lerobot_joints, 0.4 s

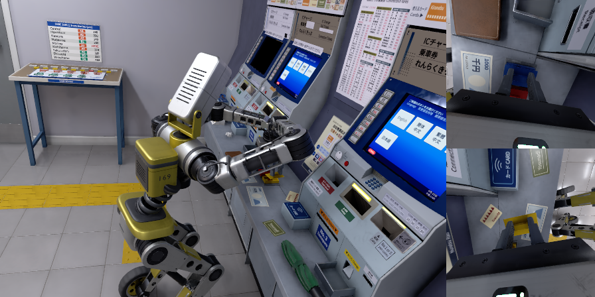R joints 133 35 -119 108 -63 90 -23, 391 -181 148, -2 -21 -98, -100 9 0, 29. L joints 97 9 -96 65 89 -96 125, 539 62 63, 7 18 -98, 94 -34 0, 29. Torso joints 239. Base. Camera -447 -945 778, 52 73 -44, 84 -53 11
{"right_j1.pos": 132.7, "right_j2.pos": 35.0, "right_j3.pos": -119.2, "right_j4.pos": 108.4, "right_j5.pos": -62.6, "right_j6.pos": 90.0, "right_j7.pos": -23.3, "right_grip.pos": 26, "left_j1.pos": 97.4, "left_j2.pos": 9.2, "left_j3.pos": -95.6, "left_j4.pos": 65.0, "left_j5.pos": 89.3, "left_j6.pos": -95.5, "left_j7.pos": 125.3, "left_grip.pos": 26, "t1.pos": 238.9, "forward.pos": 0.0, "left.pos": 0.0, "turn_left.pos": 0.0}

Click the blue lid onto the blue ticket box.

{"right_j1.pos": 132.7, "right_j2.pos": 34.9, "right_j3.pos": -119.2, "right_j4.pos": 108.4, "right_j5.pos": -62.6, "right_j6.pos": 90.0, "right_j7.pos": -23.4, "right_grip.pos": 22, "left_j1.pos": 95.1, "left_j2.pos": 9.1, "left_j3.pos": -96.0, "left_j4.pos": 64.9, "left_j5.pos": 88.1, "left_j6.pos": -93.7, "left_j7.pos": 125.5, "left_grip.pos": 22, "t1.pos": 238.9, "forward.pos": -0.1, "left.pos": 0.0, "turn_left.pos": 0.0}
